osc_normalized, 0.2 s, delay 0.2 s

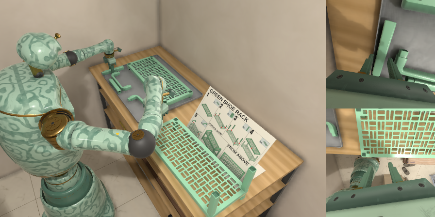R 464 -251 1015, 0 0 -100, 27 -96 0, 42. L 558 557 813, 1 13 -99, -4 -99 -13, 40. Base. Camera 82 -936 1825, 38 63 -68, 85 -53 -1

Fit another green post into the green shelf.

[0.000, 0.000, 0.000, 0.000, 0.000, 0.000, 0.23, 0.000, 0.000, -0.003, 0.000, 0.000, 0.000, 1.00, 0.000, 0.000, 0.000]
